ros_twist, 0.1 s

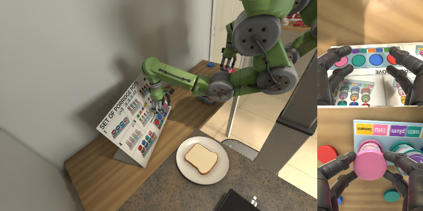R 317 -214 106, 0 0 -100, 0 100 0, 43, tips 20 -29 146, 18 30 146, -18 30 146, -18 -30 146. L 401 338 114, -6 -3 -100, -35 94 0, 60, tips 19 38 146, 18 -38 146, -18 -37 146, -18 38 146. Base. Camera -73 696 673, 61 -43 -67, -69 -71 -17

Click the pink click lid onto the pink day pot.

right_twist: {linear: {x: 0.002, y: 0.003, z: -0.013}, angular: {x: 0.00, y: 0.00, z: 0.00}}
right_gripper: {position: 0.045}
right_thumb: {thumb_x: 0.000, thumb_y: -0.049, thumb_z: 0.003}
right_index: {index_x: 0.000, index_y: 0.049, index_z: -0.001}
right_middle: {middle_x: 0.000, middle_y: 0.045, middle_z: -0.001}
right_ring: {ring_x: 0.000, ring_y: -0.040, ring_z: -0.001}
left_twist: {linear: {x: 0.015, y: -0.034, z: -0.003}, angular: {x: 0.00, y: 0.00, z: -0.04}}
left_gripper: {position: 0.060}
left_thumb: {thumb_x: 0.000, thumb_y: 0.000, thumb_z: 0.000}
left_index: {index_x: 0.000, index_y: 0.000, index_z: 0.000}
left_middle: {middle_x: 0.000, middle_y: 0.000, middle_z: 0.000}
left_ring: {ring_x: 0.000, ring_y: 0.000, ring_z: 0.000}
cmd_vel: {linear: {x: 0.000, y: 0.000}, angular: {z: 0.00}}
